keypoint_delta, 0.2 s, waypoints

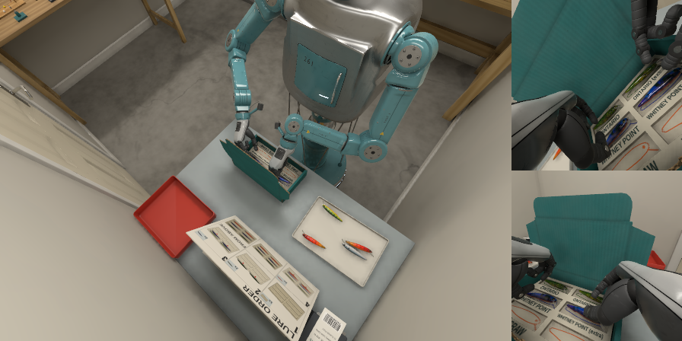R -112 930 501, 44 77 -46, -64 -8 -76, 8, tips 15 30 124, 16 64 126, 6 43 74. L -2 946 403, 9 98 -19, 63 9 78, 9, tips 17 -30 107, 18 -63 108, 6 -43 74. Base. Camera 1005, -10 91 40, 99 11 0

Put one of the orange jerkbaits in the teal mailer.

R500500500503500503497500497t500500500i500500500m500500500 L516488479505501522502504513t500500500i500500500m500500500
